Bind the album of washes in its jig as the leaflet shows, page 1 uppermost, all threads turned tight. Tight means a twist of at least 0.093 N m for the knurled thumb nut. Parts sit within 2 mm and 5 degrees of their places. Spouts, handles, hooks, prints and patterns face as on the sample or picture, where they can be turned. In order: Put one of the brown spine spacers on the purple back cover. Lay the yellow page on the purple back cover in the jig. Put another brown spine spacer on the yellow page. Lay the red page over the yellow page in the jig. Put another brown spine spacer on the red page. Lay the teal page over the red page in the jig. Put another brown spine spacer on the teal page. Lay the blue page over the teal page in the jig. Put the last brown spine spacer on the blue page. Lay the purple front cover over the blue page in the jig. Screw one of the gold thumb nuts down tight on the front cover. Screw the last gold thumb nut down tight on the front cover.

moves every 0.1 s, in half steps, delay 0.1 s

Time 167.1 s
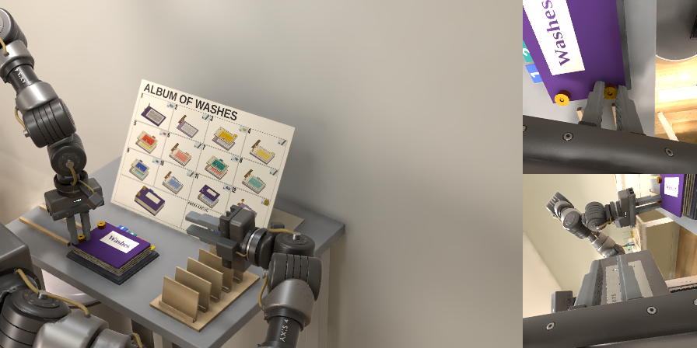C533 R461733564413500550500600500020e496748464 L397777608500600500409500458016e360676647

L500500500500630500500
L500500500500628500500e500500500
L500500500500630500500
L500500500500624500510
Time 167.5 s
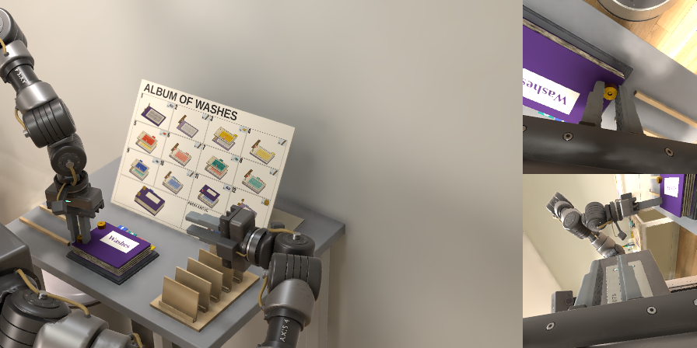C533 R461733564413500550500600500020e496748464 L397777608500600500410500544016e360676647

L499500498500588500509e500498500
L500500500500540500500
L500500500500478500500
L500500500500428500500
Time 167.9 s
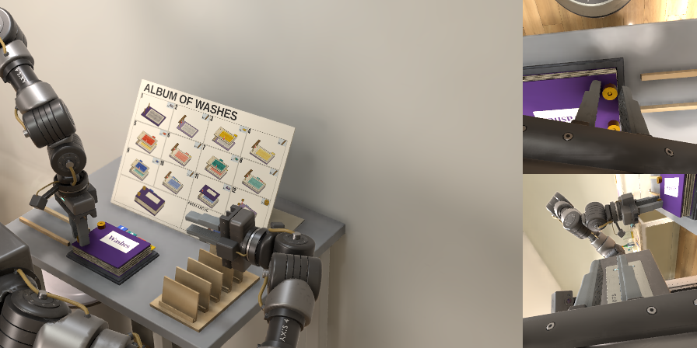C533 R461733564413500550500600500020e496748464 L397777608500600500442500582025e360675647

L500500500500396500500e499498498
L500500500500384500500
L500498500500380500500
L500500500500378500500e499498503
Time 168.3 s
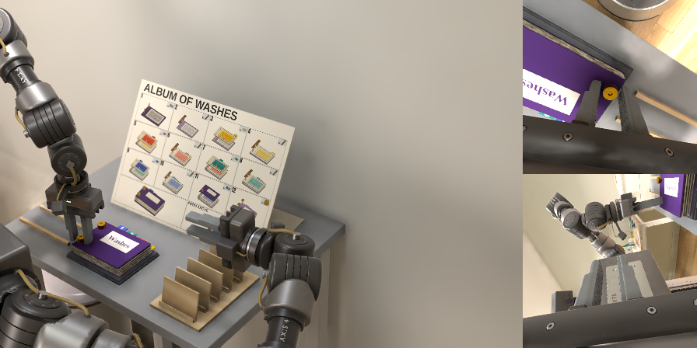C533 R461733564413500550500600500020e496748464 L397777608500600500403500526025e360676647

L500500500500378500500
L500500500500378500500
L499500498500380500500e498498501
L498500501500380500500
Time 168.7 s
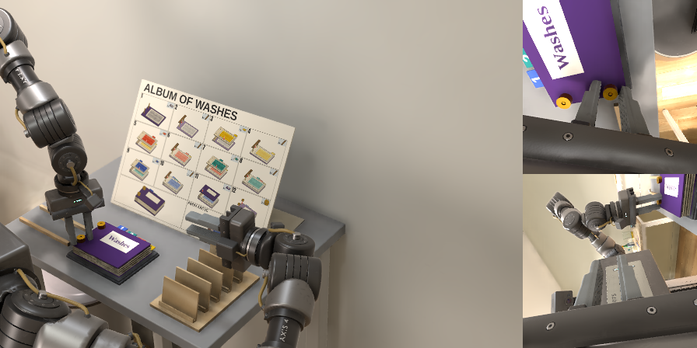C533 R461733564413500550500600500020e496748464 L397777608500600500416500445025e360676647

L498498501500380500500
L500498500500380500500e500498500
L500500500500378500500
L500500500500380500500
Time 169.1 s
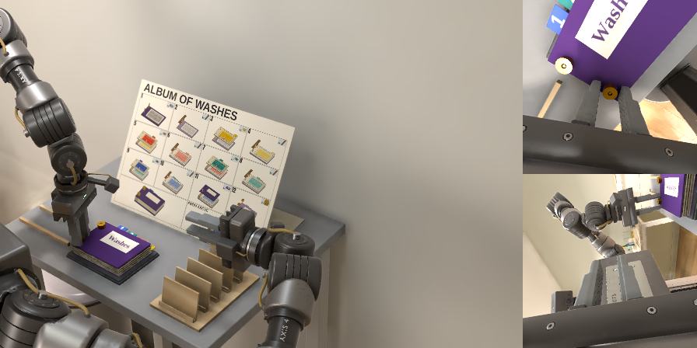C533 R461733564413500550500600500020e496748464 L397777608500600500484500401025e360676647

L500500500500380500500e499500498
L500500500500380500500
L500500500500378500500
L499500498500380500500e499498498
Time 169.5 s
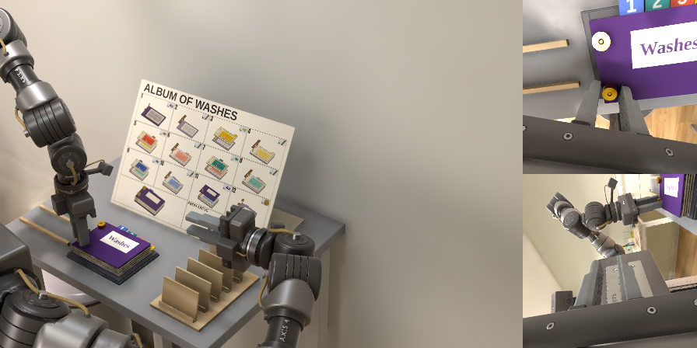C533 R461733564413500550500600500020e496748464 L397777608500600500562500421025e360676647

L500500500500380500500
L500498500500380500500
L500498500500378500500e502498499
L498500501500380500500
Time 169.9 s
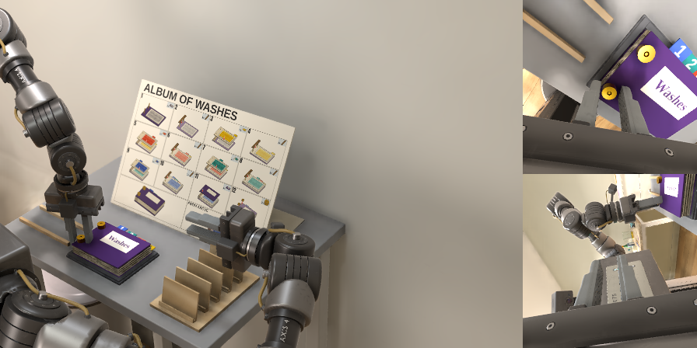C533 R461733564413500550500600500020e496748464 L397776608500600500600500492025e360676647

L498500501500380500500
L500500500500386500475e499500498
L500500500500418500500
L500500500500454500500
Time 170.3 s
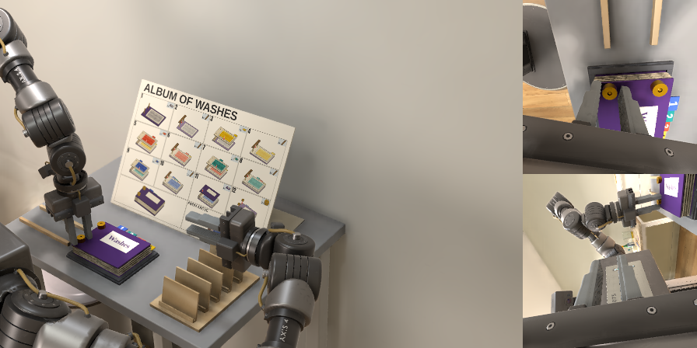C533 R461733564413500550500600500020e496748464 L397777608500600500576500566017e360676647

hold
hold
hold
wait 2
L500500500500548500500
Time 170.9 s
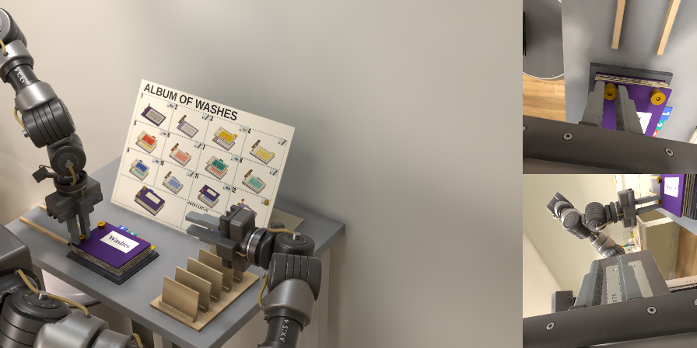C533 R461733564413500550500600500020e496748464 L397777608500600500567500574015e360676647

L500500500500596500500e500498500
L500500500500624500500
L500500500500626500500
L500500500500628500500e501498497
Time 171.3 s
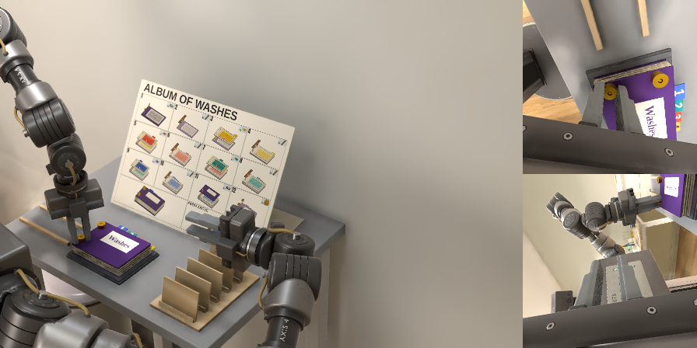C533 R461733564413500550500600500020e496748464 L397777608500600500595500531015e360676647

L500500500500626500500
L500500500500628500500
L500500500500626500500e501500497
L500500500500628500500
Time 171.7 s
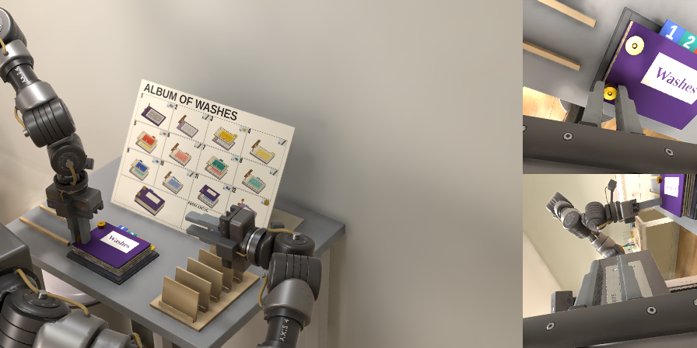C533 R461733564413500550500600500020e496748464 L397777608500600500585500447015e360676648

L500500500500628500500
L500500500500628500500e501500497
L500500500500628500500
L500500500502628499500
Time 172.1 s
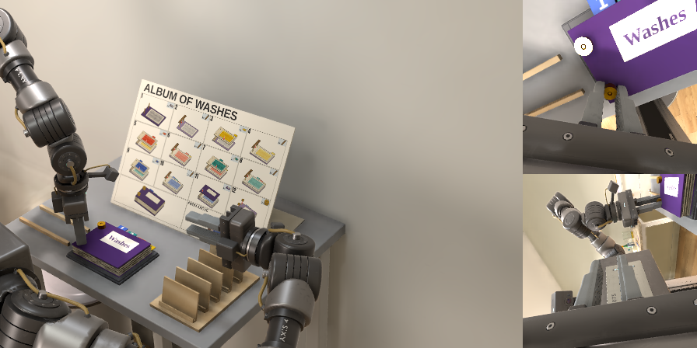C533 R461733564413500550500600500020e496748464 L397777608500600500514500401015e360676647

L500500500500624500500e501498497
L500500500500608500500
L500500500500590500500
L499500498500580500500
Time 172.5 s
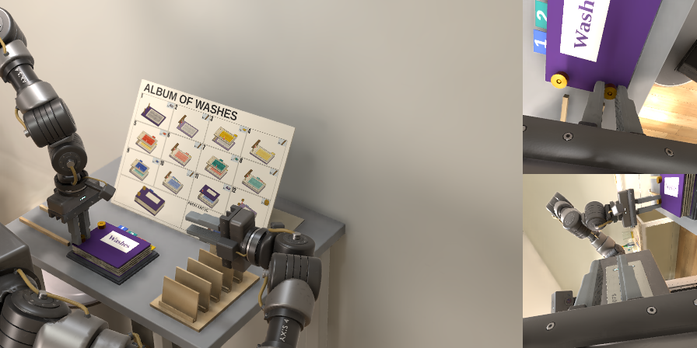C533 R461733564413500550500600500020e496748464 L397777608500600500437500423015e360675647

L500500500500578500500
L500500500500578500500e499496498
L500500500500574500500
L499500498500556500500
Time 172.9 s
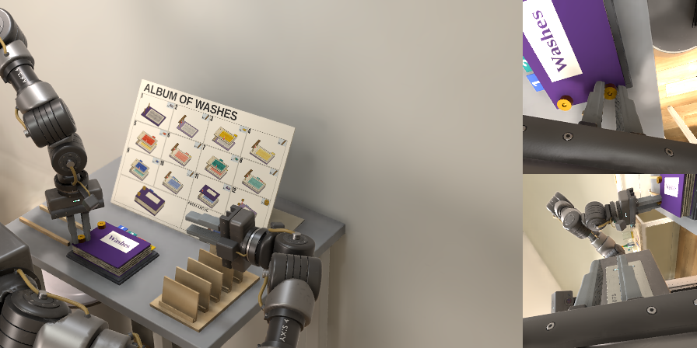C533 R461733564413500550500600500020e496748464 L397777608500600500406500466015e360676647

L500500500500494500500
hold
hold
hold
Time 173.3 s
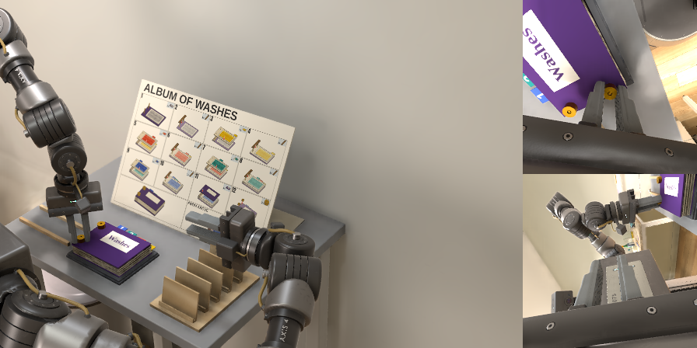C533 R461733564413500550500600500020e496748464 L397777608500600500403500476015e360676647

hold
L500500500500500500517
hold
hold
hold
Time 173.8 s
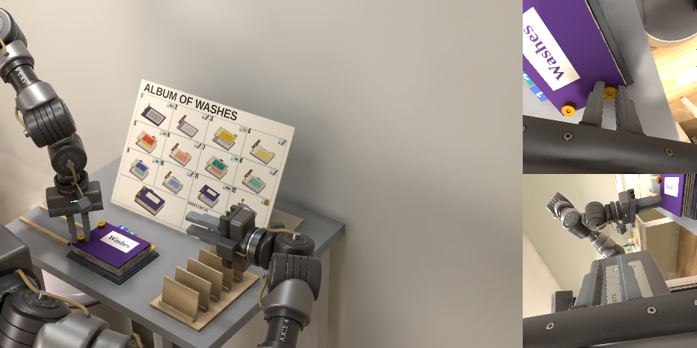C533 R461733564413500550500600500020e496748464 L397777608500600500403500476020e360676647

hold
L500496500
L500490500
L502474506
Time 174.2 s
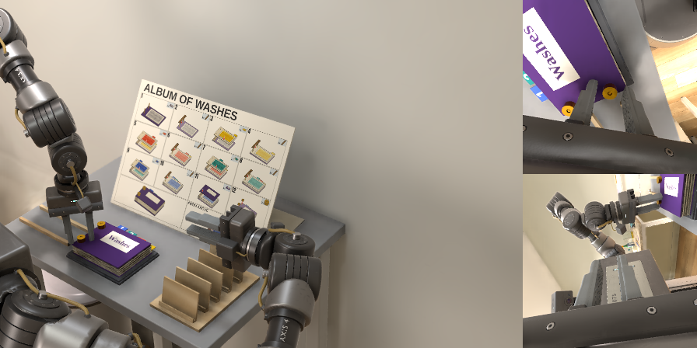C533 R461733564413500550500600500020e496748464 L397776608500600500403500476032e360676647

L502458512500500500538
L507436523e456460491
L510416532e446452489
L513408540e446452487
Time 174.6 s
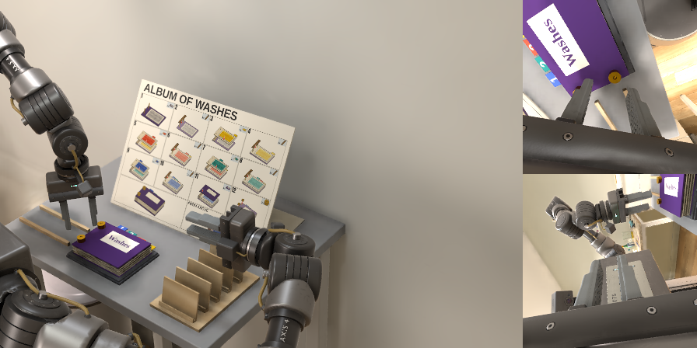C533 R461733564413500550500600500020e496748464 L398767611500600500403500476051e355671647

L514410542
L509430535
L507454523
L504476511
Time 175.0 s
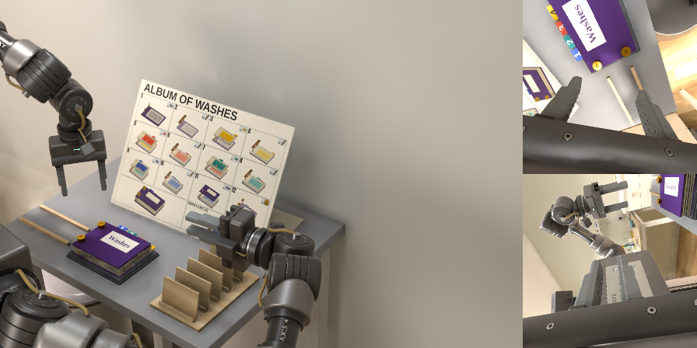C533 R461733564413500550500600500020e496748464 L400750619500600500403500476070e345663644

L501492504
hold
hold
L500500500
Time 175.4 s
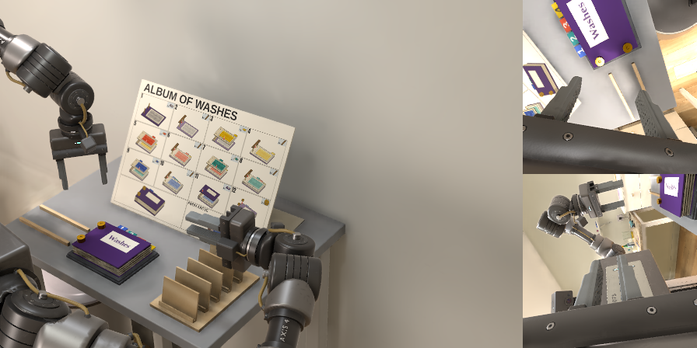C533 R461733564413500550500600500020e496748464 L401749620500600500403500476070e344662643

hold
hold
hold
hold
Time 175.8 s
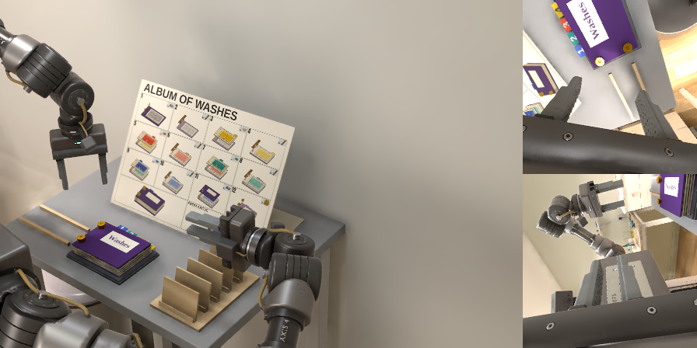C533 R461733564413500550500600500020e496748464 L401749620500600500403500476070e344662643

hold
hold
hold
hold
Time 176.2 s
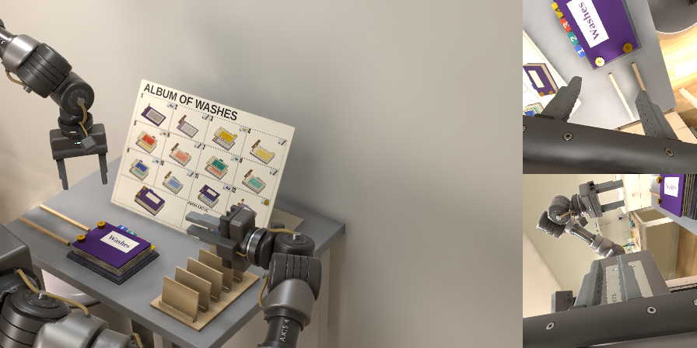C533 R461733564413500550500600500020e496748464 L401749620500600500403500476070e344662643

done
